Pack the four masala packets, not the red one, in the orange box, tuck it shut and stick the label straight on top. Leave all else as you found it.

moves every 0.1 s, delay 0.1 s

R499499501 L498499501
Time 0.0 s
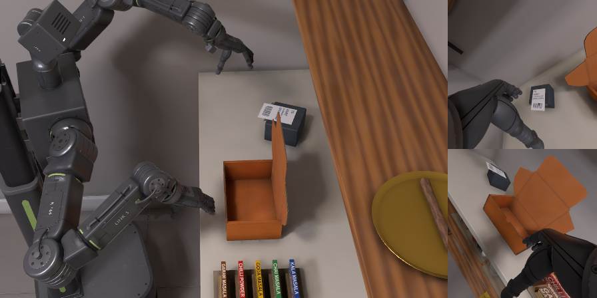C545 R476774466500600500595500532081t513490603i518589604m503590605r489590602l476588586e399757416 L505729562500600500405500468081t513510603i518411604m503410605r489410602l476412586e419688597

R499498501 L498498501
R499493501e500494500 L499493501e501495499
R499487500e500488500 L499487501e501488499
R498479500e499480500 L499480501e501480499
R498474500e500475500 L498474501e501476499
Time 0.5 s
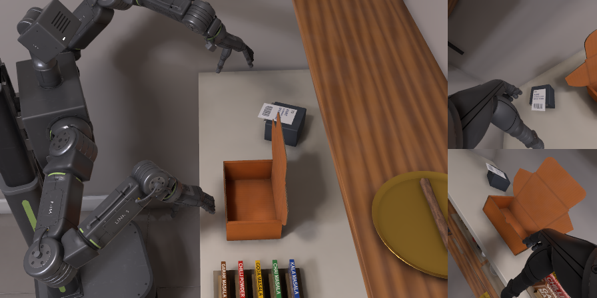C545 R476772466500600500595500533081t513490603i518589604m503590605r489590602l476588586e399755416 L505727563500600500405500468081t513510603i518411604m503410605r489410602l476412586e419686597

R498468501e502472500 L498468501e501474499
R499466501e503471500 L498466500e501473498
R499467501e502471500 L498468501e501473498
R499470501e501472500 L499471500e501474499
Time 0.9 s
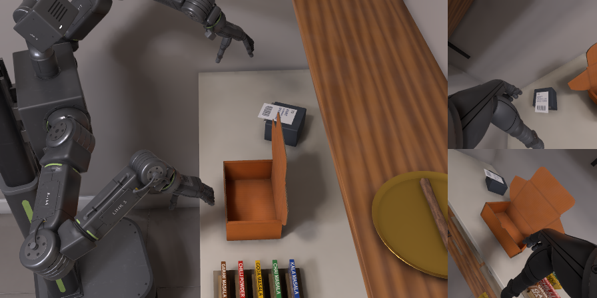C545 R476763466500600500595500533081t513490603i518589604m503590605r489590602l476588586e399747416 L505717563500600500405500468081t513510603i518411604m503410605r489410602l476412586e419677597

R499472500e500472500 L499472501e501474499
R499472501e500473500 L499472501e501474499
R499473501e500473500 L498473501e501473499
R498473501e500473500 L498473501e501473499
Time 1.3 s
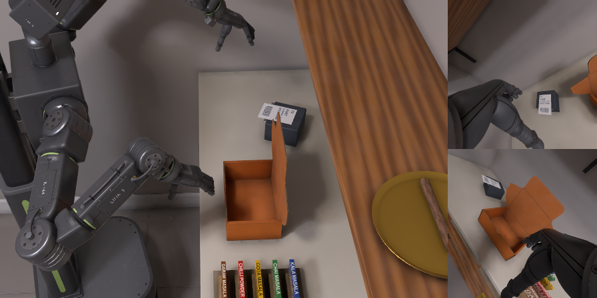C545 R476753466500600500595500533081t513490603i518589604m503590605r489590602l476588586e399737416 L505708563500600500405500468081t513510603i518411604m503410605r489410602l476412586e419668597

R498473500e499473500 L498473501e501473499
R498471500e500472500 L498471501e501474499
R499471501e500473500 L498472501e501474499
R499472501e501473500 L498472501e501474499
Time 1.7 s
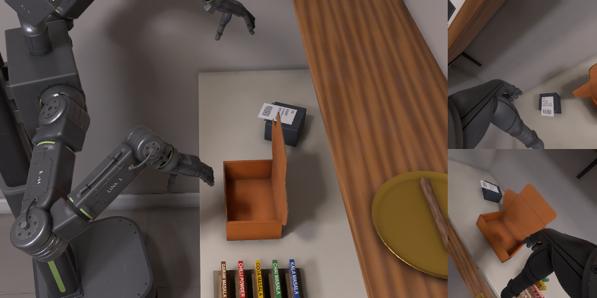C545 R476744466500600500595500533081t513490603i518589604m503590605r489590602l476588586e399728416 L505699563500600500405500468081t513510603i518411604m503410605r489410602l476412586e419659597

R499473501e500473500 L499473501e501474499
R499473501e499473500 L499473500e501474499
R498473501e499472500 L498473500e501473499
R498475501e498472500 L498475500e501473500
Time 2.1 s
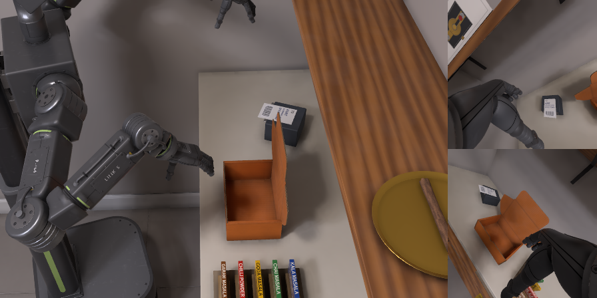C545 R476735466500600500595500533081t513490603i518589604m503590605r489590602l476588586e399719416 L505690563500600500405500468081t513510603i518411604m503410605r489410602l476412586e419650597

R498480500e497475500 L498480501e501476500
R499486500e498483500 L498487501e501484500
R499493501
R499497501
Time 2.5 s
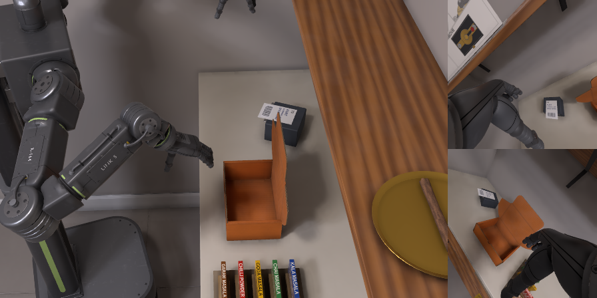C545 R476728466500600500595500532081t513490603i518589604m503590605r489590602l476588586e399711416 L505683562500600500405500468081t513510603i518411604m503410605r489410602l476412586e419641597

hold
hold
hold
hold
Rr500499500
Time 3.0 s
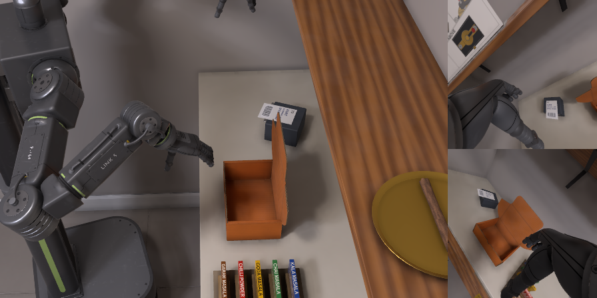C545 R476727466500600500595500533081t513490603i518589604m503590605r489590602l476588586e399710416 L505682562500600500405500468081t513510603i518411604m503410605r489410602l476412586e419641597

Ri501500500m501500500r500485501l500495502
Ri502500500r501459492l503472506
Rm502500500r502448467l506450491
Rr502464457l505453467
Rr501486465l501476462
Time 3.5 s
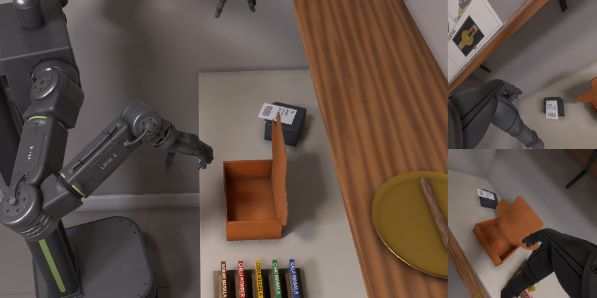C545 R476727466500600500595500533081t513490603i519589604m504590605r490559599l478569591e399710416 L505682562500600500405500468081t513510603i518411604m503410605r489410602l476412586e419641597

Rl501496476
Rr500500494l500502491
Rl501500496 L498499502
Rl501500498 L498499503
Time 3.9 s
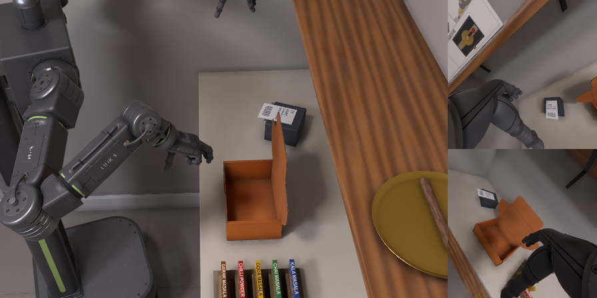C545 R476727466500600500595500533081t513489603i520589604m505590605r491533557l482533553e399710416 L505682562500600500405500468081t513510603i518411604m503410605r489410602l476412586e419641597

L497499505 B500498499
L497499507 B500497497
L496499508500499500500 B500496496
L495499511 B500495495
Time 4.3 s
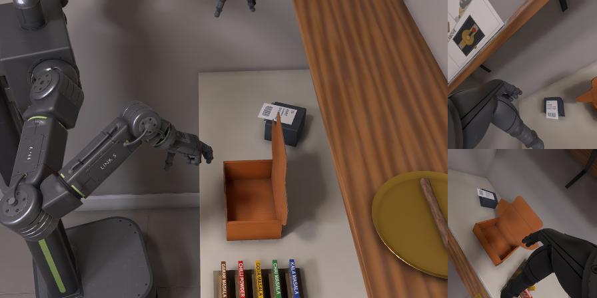C545 R476727466500600500595500532081t513489603i520589604m505590605r491534556l482533551e398710415 L505682563500600500405500468081t513510603i518411604m503410605r489410602l476412586e419641597

L494499515500498500500 B500493494
L493499518 B500492492
L493499520500498500500 B500491492
L492499523500497500500 B500490491
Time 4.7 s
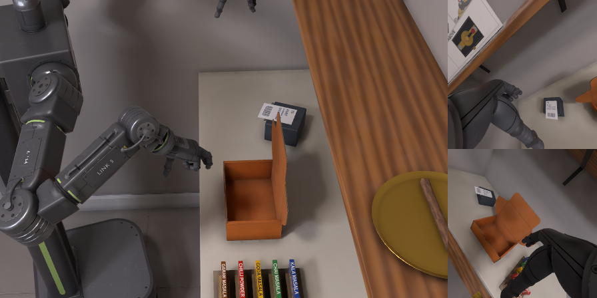C545 R476727461500600500595500530081t513489603i520589604m505590605r492534556l482533551e397710412 L505682562500600500405500468081t513510603i518411604m503410605r489410602l476412586e419640597

L491499525e490494515 B500489490
L491499527500497500500 B500488489
L490499529500497500500 B500487488
L489499531500497500500 B500487487
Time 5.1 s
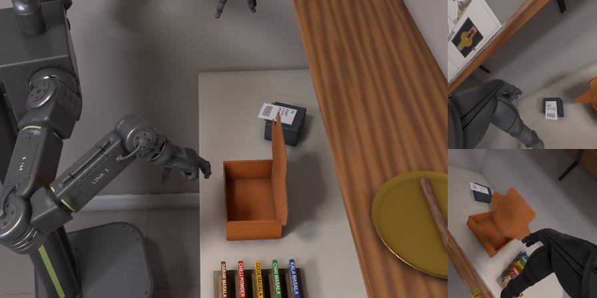C545 R475727453500600500596500528081t513489603i520589604m505590605r492534556l482533551e395710407 L505682561500600500405500468081t513510603i518411604m503410605r489410602l476412586e419638597

L489499533500497500500 B500486486
L489499536500496500500 B501485486
L488500537500496500500e485497521 B501484486
L488499538500496500500e484496521 B500484485
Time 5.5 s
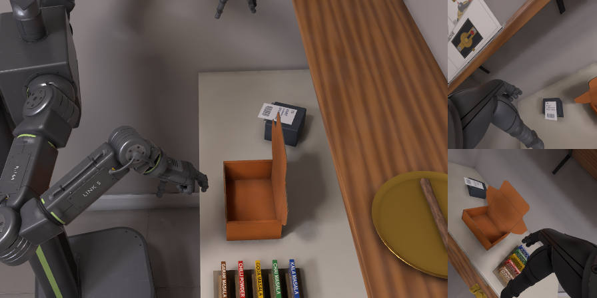C545 R473727444500600500597500524081t513489603i520589604m505590605r491534556l482533551e392710400 L505682561500600500405500468081t513510603i518411604m503410605r489410602l476412586e420637597

L488499538500496500500 B500483485
L486499539500496500500 B500483484
L486499540500496500500 B500483484
L487500541501496500500 B500483484
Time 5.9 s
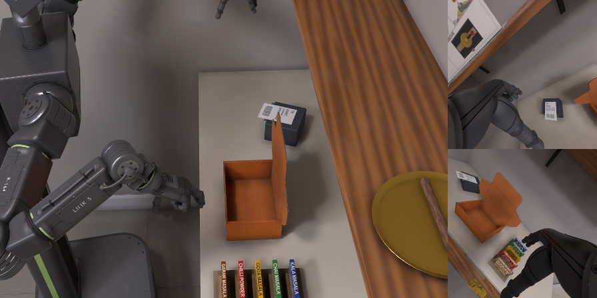C545 R472727432500600500598500519081t513489603i520589604m505590605r492534556l482533551e388710392 L506682560500600500405500468081t513510603i518411604m503410605r489410602l476412586e420636596

L487499542500496500500e483501523 B500482484
L488499541500496500500 B500482484
L487499540500496500500 B500483484
L487499540501496500500 B500483484
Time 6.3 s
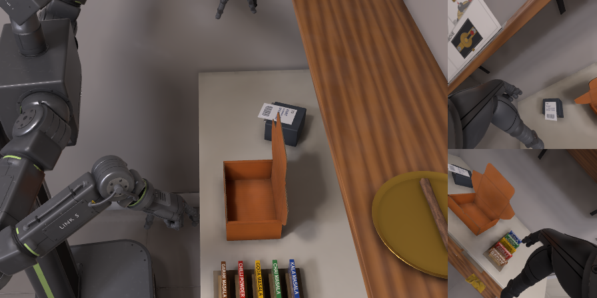C545 R469727420500600500599500515081t513489603i520589604m505590605r492534556l482533551e383710384 L506682560500600499405500468081t513510603i518411604m503410605r489410602l476412586e419636595

L487500540500496501500 B500483484
L487500540500496501500e484504521 B500484485
L488500538500496500500 B500484485
L488500537500496500500 B500485486
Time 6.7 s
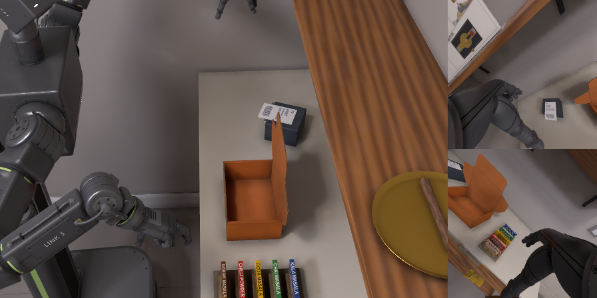C545 R466727408500600500599500510081t513489603i520589604m505590605r492534556l482533551e379710377 L506682560500600500405500468081t513510603i518411604m503410605r489410602l476412586e419638594

L489499535501497500500 B500485486
L489499533501497500500 B500486487
L490500532500497500500 B500487488
L490500530500497500500e487506514 B500488489
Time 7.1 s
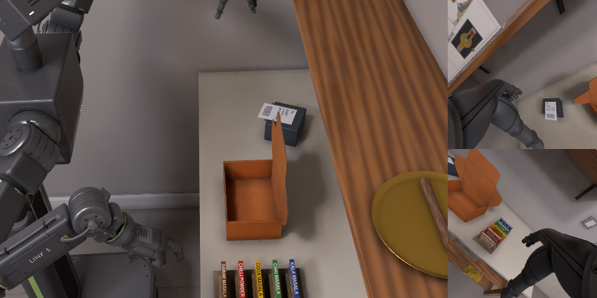C545 R463727400500600500600500506081t513489603i520589604m505590605r492534556l482533551e374710371 L506682560500600500405500468081t513510603i518411604m503410605r489410602l476412586e418640593

L491500529500497500500 B500488489
L492499526500497500500 B500489490
L492499522 B500491491
L493499520500498500500 B500492492
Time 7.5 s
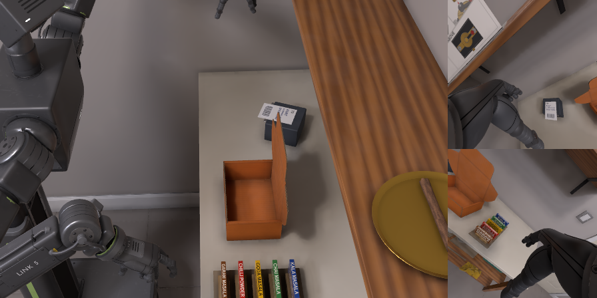C545 R459727391500600500600500503081t513489603i520589604m505590605r492534556l482533551e370710366 L505682561500600500405500468081t513510603i518411604m503410605r489410602l476412586e417642592

L494500519500498500500 B501493493
L495500517 B501494495
L496500513 B500495496
L496500510500499500500 B500496497
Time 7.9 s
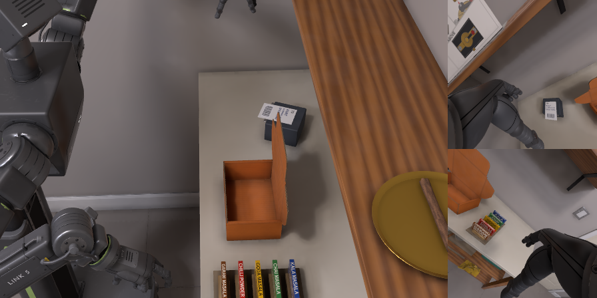C545 R458727386500600500600500501081t513489603i520589604m505590605r492534556l482533551e368710363 L505682561500600500405500468081t513510603i518411604m503410605r489410602l476412586e417645591

L496499507 B500498498
hold
hold
hold
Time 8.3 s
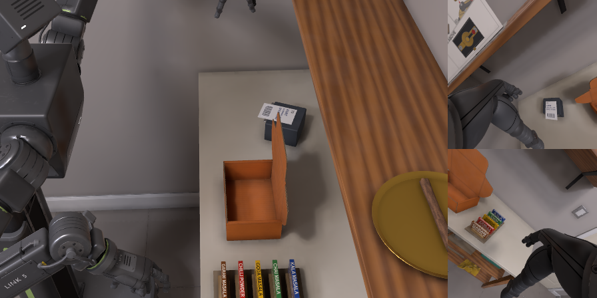C545 R457727384500600500600500500081t513489603i520589604m505590605r492534556l482533551e367710362 L505682561500600500405500468081t513510603i518411604m503410605r489410602l476412586e416645591

L499500501
hold
hold
hold
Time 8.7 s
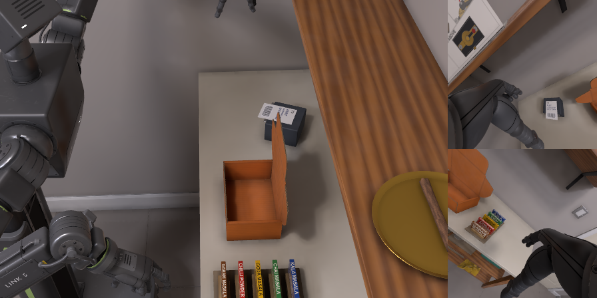C545 R457727385500600500600500500081t513489603i520589604m505590605r492534556l482533551e367710362 L505682562500600500405500468081t513510603i518411604m503410605r489410602l476412586e416646592

R500501501501500500500
R503503503502500499500e503504500
R507506504504501499500e505508499
R511509506507501498500e509512500
R516513509509502498500e511515499
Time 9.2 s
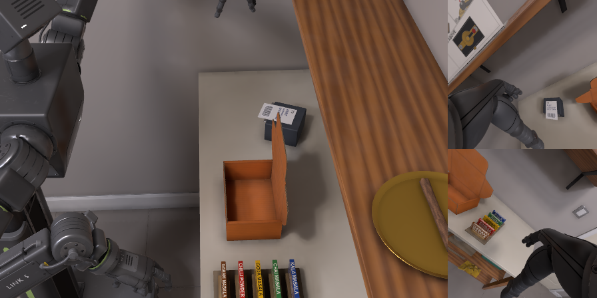C545 R458728385500600502600500500081t513489603i520589604m505590605r492534556l482533551e368711362 L505682562500600500405500468081t513510603i518411604m503410605r489410602l476412586e416645592

R520516512511502498500e517518500
R524519516512501498500e521520500
R527521520513501498500e522521500
R530523524514500498500e526520501
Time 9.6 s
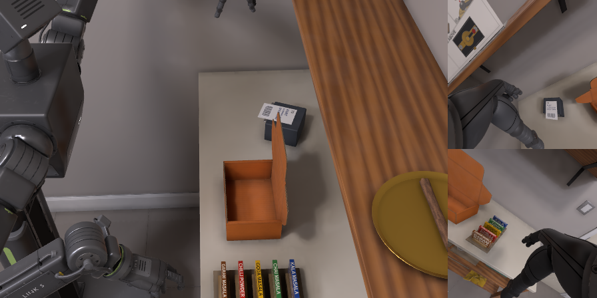C545 R465733389502599514600498498081t513489603i520589604m505590605r492534556l482533551e373717362 L505682562500600500405500468081t513510603i518411604m503410605r489410602l476412586e416645592

R532524528514500498500e528519501
R534524531513500498500e532519502
R534525534512499499500e534517502
R533524536510499499500e536514503
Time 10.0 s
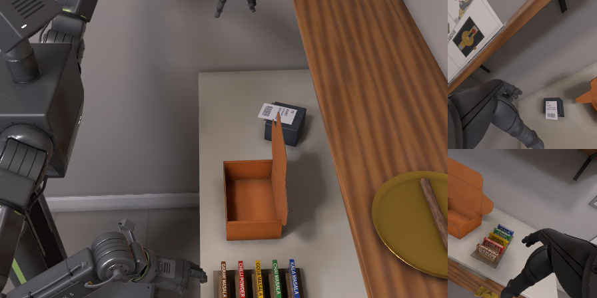C545 R476742398503595530600497497081t513489603i520589604m505590605r492534556l482533551e383723362 L505682562500600500405500468081t513510603i518411604m503410605r489410602l476412586e416645592

R531524537508498500500e536510503
R529524536507498500500e536506503
R526523534505498500500e534503503
R523523531503498501500e533500503
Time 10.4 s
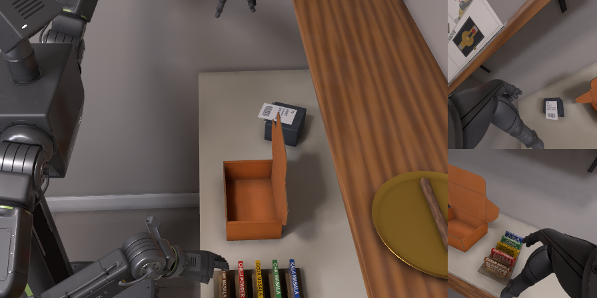C545 R487750411502592539600498499081t513489603i520589604m505590605r491534556l482533551e395726363 L505682562500600500405500468081t513510603i518411604m503410605r489410602l476412586e416645592

R520521527501498501500e531497503
R517520523500498501500e528494502
R514518518499498500500e524492501
R511517513e520492501
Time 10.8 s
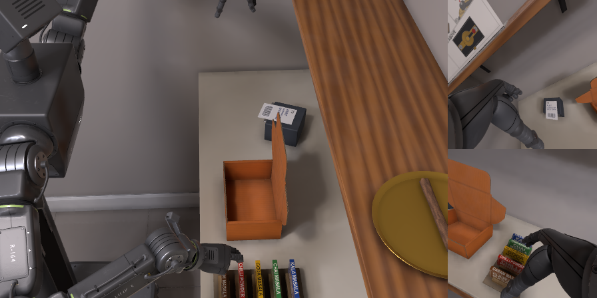C545 R494758420500591541600500502081t513489603i520589604m505590605r491534556l482533551e406726364 L505682562500600500405500468081t513510603i518411604m503410605r489410602l476412586e416645592

R508514509498499500500e516492501
R506512505e513493501
R504508504498500500500e510495501
R502506502e507497501
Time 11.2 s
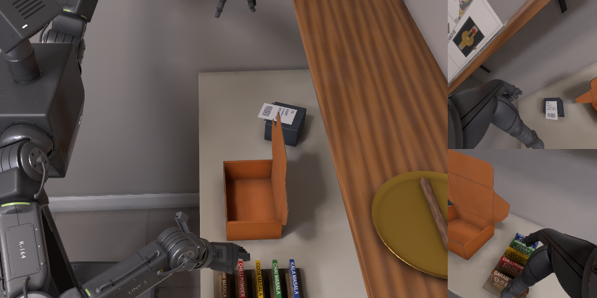C545 R498763424499592540600500503081t513489603i520589604m505590605r492534556l482533551e412723364 L505682562500600500405500468081t513510603i518411604m503410605r489410602l476412586e416645592

Re505498501
hold
hold
hold
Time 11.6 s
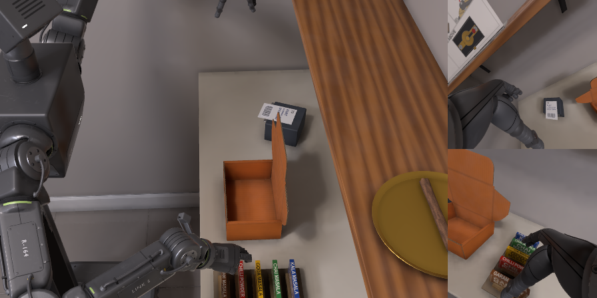C545 R499765424499592539600500503081t513489603i520589604m505590605r491534556l482533551e413722364 L505682562500600500405500468081t513510603i518411604m503410605r489410602l476412586e416645592

hold
hold
R499499501
R498499501
hold
hold
R499499500
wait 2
R498504500t500503501i500494501m500497500 L500510500496501499500t500497501i500503501m500503500r500503500l500502501e503512509
R498509500t500509501i500488501m500491500 L501522499491503499500t500492501i500509501m500509500r500509500l500506503e505525519
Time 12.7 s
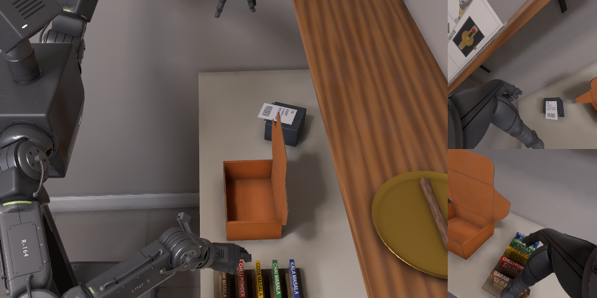C545 R498765424499592539600500503081t513489603i520589604m505590605r491534556l482533551e413722364 L505682562500600500405500468081t513510603i518411604m503410605r489410602l476412586e416645592

R497516500500499500500t500512501i500486501m500488500 L502537499485505498500t500488501i500512501m500512500r500512500l500508504e506541529
R497519501t500512500i500489500m500488500 L504546499481506498500t500488500i500512500m500512500r500512500e506552533
R497522500499499500500t500511500i500489500m500488500 L504552499479506497500t500489500i500511500m500512500r500512500l501506503e504558532
R497521500t500512500i500489500m500488500 L504554498478507497500t500489500i500511500m500512500r500512500l501509502e501558528
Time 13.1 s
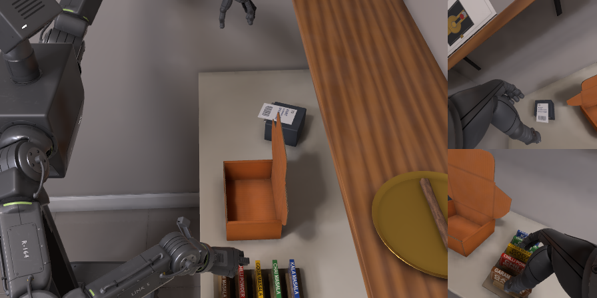C545 R498769424499592539600500504061t513502605i520574606m505577605r491534556l482533551e413723364 L506692561501599486404497472063t513498605i518424606m503423605r490422602l476420590e418657600

R497519499t500514500i500489500m500488500 L504554497478507497500t500487500i500511500m500512500r500512500l500510502e499556523
R498515499t500512500i500490500m500488500 L504554497478507497500t500489500i500511500m500511500r500511500l500512500e498552518
R498514499t500509500i500494500m500495500 L504555497477507497500t500492500i500506500m500505500r500505500e496546514
R499513500t500503500i500496500m500495500 L505555497477507497500t500497500i500504500m500504500r500504500
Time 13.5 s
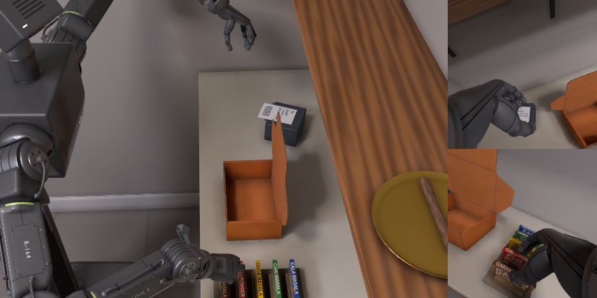C545 R497776424498592538600500504032t513517605i520560606m505562605r491534556l482533551e412725365 L508710559502592462402494481034t513484605i518438606m503438605r490437602l477433594e418676608

R499512500m500499500 L505555498477507497500t500501500m500501500l499503499
R499512500t500506499i500496499m500495499r500500499l500500499 L505554497478506497500t500495499i500504499m500503500r500501500
R499511500t500502500i500500499m500498500r500500499 L505548498481505497500t500498500i500500499m500501500l500502500
R499509500i500501500r501500500 L504540498484504498500t500499500i500499500
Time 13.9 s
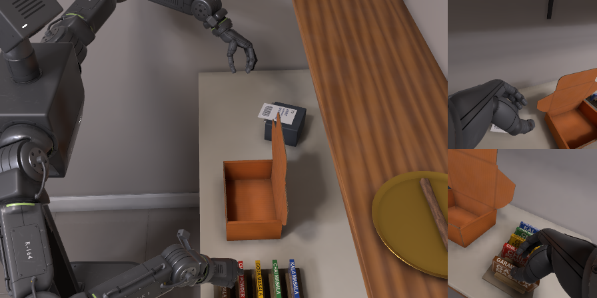C545 R497780424498592538600500504023t513521605i520556605m505558605r492534556l482533550e412727366 L510728557500579439401494492027t513481605i518442605m503441605r490441602l477439592e417687611

R499505500r500500501 L502525499
L500512499495501499500
L499503500
hold
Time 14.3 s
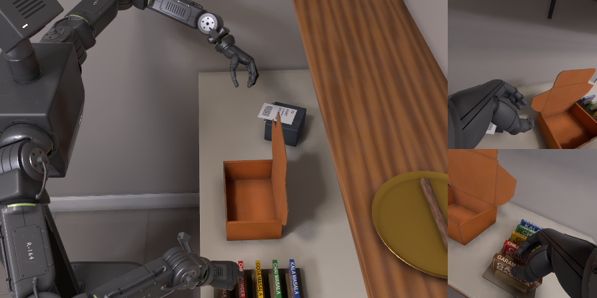C545 R497783424498592538600500504022t513522605i520557605m505557605r492534556l482533550e412728366 L511739557499570428400494496026t513480605i518441605m503442605r490441602l477439592e419692611

hold
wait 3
L498499499
hold
hold
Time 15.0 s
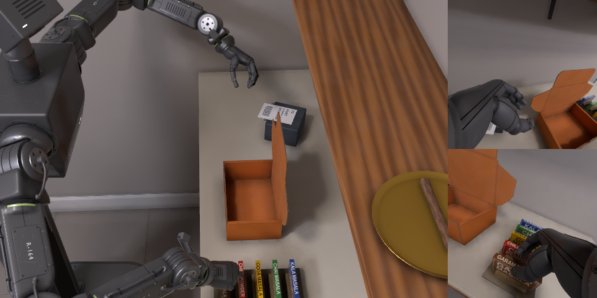C545 R497782424498592538600500504022t513522605i520557605m505557605r492534556l482533550e412728366 L511739557499569428400495496026t513480605i518441605m503442605r490441602l477439592e419693611

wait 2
Le500505501
Re501500500 Le499511501
Re501500500 Le498517501
Le497518500
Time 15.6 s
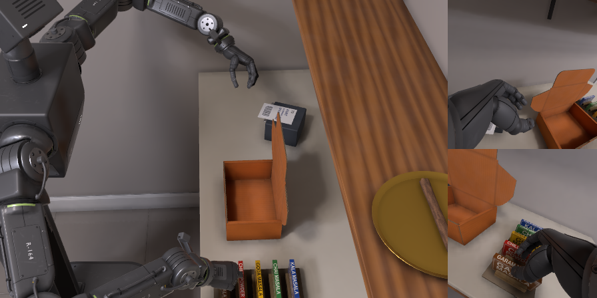C545 R497783424498592538600500504022t513522605i520557605m505557605r492534556l482533550e412728366 L511739556499569428400495496026t513480605i518441605m503442605r490441602l477439592e418694611

Re501502501 Le498519500
Le499519499
Le498520499
Le500520498
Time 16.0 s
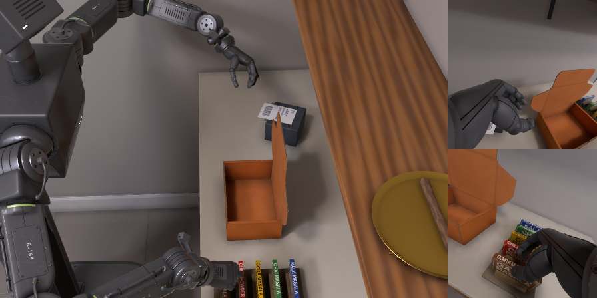C545 R497782424498592538600500504022t513522605i520557605m505557605r492534556l482533550e412729366 L511739556499569428400495496026t513480605i518441605m503442605r490441602l477439592e417700611

Le498522498
Le499523497
Le499526496
L499498499e500529494
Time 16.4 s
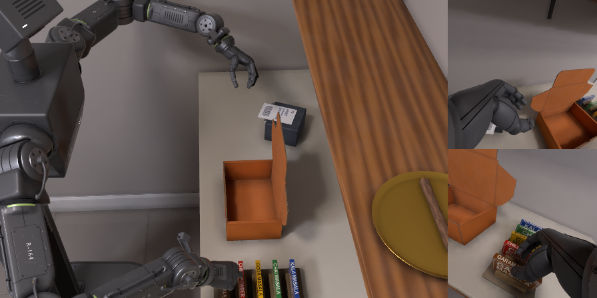C545 R497783424498592538600500504022t513522605i520557605m505557605r492534556l482533550e412729366 L511739556499569428400495496026t513480605i518441605m503442605r490441602l477439592e417707610

Le501532492
Le501536489
Le503540485
Le505545480
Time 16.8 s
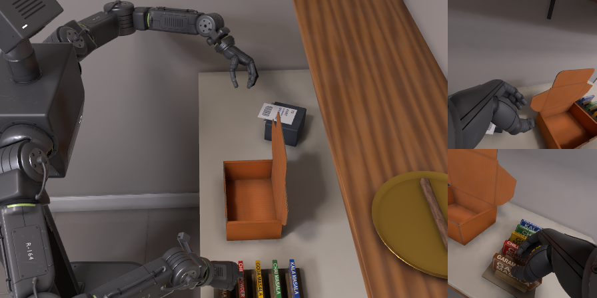C545 R497782424498592538600500504022t513522605i520557605m505557605r492534556l482533550e412729366 L511739556499569428400495497026t513480605i518441605m503442605r490441602l477439592e417717608

L499499501e506545477
Le506534481
hold
hold
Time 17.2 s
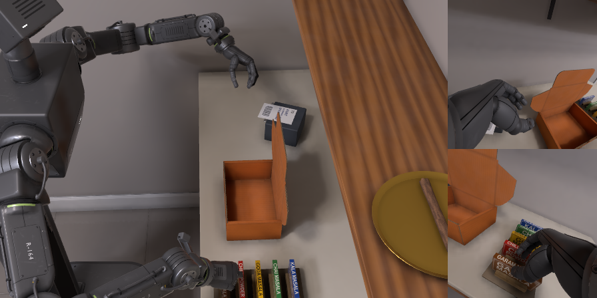C545 R497783424498592538600500504022t513522605i520557605m505557605r492534556l482533550e412729366 L511739556499569428400495496026t513480605i518441605m503442605r490441602l477439592e418731602

L499499500
hold
R499500500
hold
R499505500
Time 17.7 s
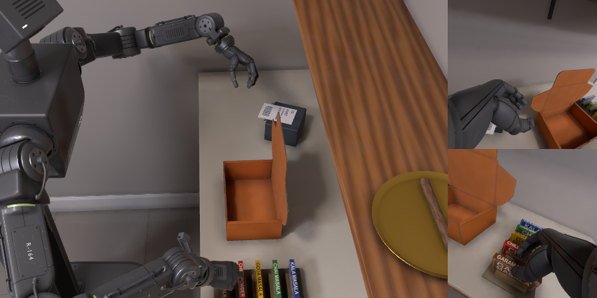C545 R497783424498592538600500504022t513522605i520557605m505557605r492534556l482533550e412729366 L511739556499569428400495496026t513480605i518441605m503442605r490441602l477439592e418733601

R499511499
R499517499
R500520499
R499519500
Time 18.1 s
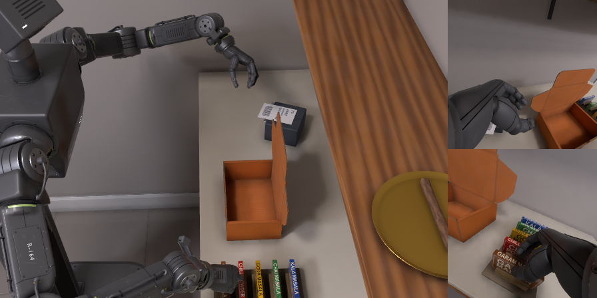C545 R497786424498592538600500504022t513522605i520557605m505557605r492534556l482533550e412730367 L511739556499569428400495496026t513480605i518441605m503442605r490441602l477439592e418732601

R499516500
R499511500
R499505500
hold
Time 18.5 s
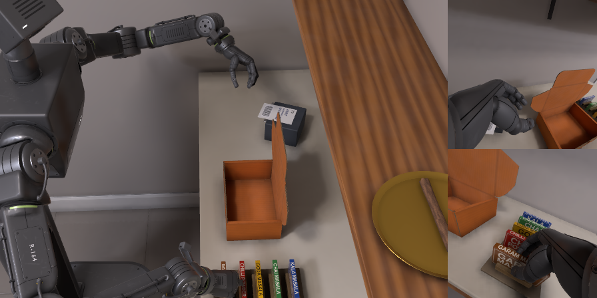C545 R498792424498592538600500504022t513522605i520557605m505557605r492534556l482533550e412733368 L511739556499569428400495496026t513480605i518441605m503442605r490441602l477439592e418732601

hold
Rt500503500i500498500m500498500
Rt500506500i500495500m500495500
Ri500495500m500495500
Rt500505500i500495500m500495500
